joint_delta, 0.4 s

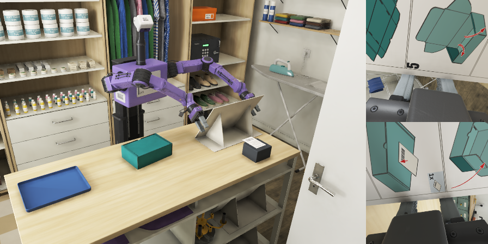R joints 114 -1 55 92 -100 -83 51, 595 35 124, 81 -13 -57, 57 -9 82, 40. L joints 112 74 51 85 -77 -21 -86, 662 479 122, 81 -12 -57, -56 8 -82, 40. Torso joints 743. Base. Camera 1608 -1186 923, -63 64 -44, 70 71 4

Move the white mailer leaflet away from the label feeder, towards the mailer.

R547527546514554477452499 L566515517519511406540501 T501 B500500500
